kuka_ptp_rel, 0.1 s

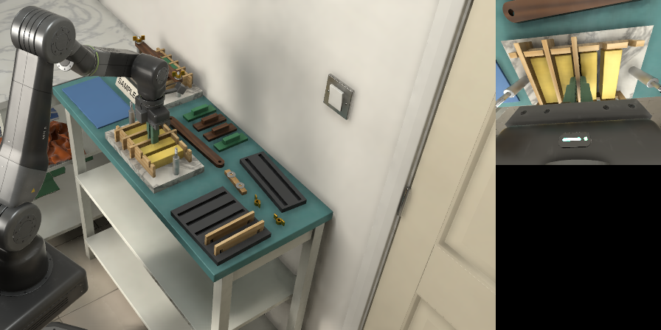R joints -8 34 86 0 60 24, 553 2 65, 0 0 -100, -29 -96 0, 7. Torso joints 399. Base. Camera -471 -981 1234, 63 40 -66, 59 -80 7

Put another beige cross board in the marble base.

GRIP(19.8)
